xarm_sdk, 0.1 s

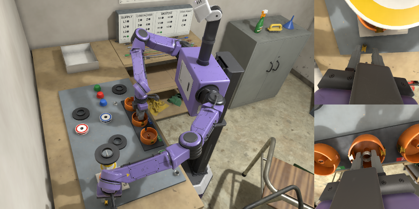R 388 57 68, 0 0 -100, 20 -98 0, 25. L 603 513 63, 8 -16 -98, -99 7 -9, 31. Base. Camera 594 1008 1078, -22 -70 -68, -97 22 9
right.set_servo_cartesian([388.2, 56.6, 68.4, -179.9, -0.1, 11.5])
right.set_gripper_position(222)
left.set_servo_cartesian([603.3, 513.2, 63.5, -174.6, -8.8, -94.8])
left.set_gripper_position(278)
base.move(0.0, 0.0, 0.0)

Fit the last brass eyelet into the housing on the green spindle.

right.set_servo_cartesian([387.0, 56.6, 68.6, -179.9, -0.1, 11.5])
right.set_gripper_position(2)
left.set_servo_cartesian([612.0, 514.1, 55.7, -174.0, -7.9, -94.3])
base.move(0.2, 0.0, 0.0)
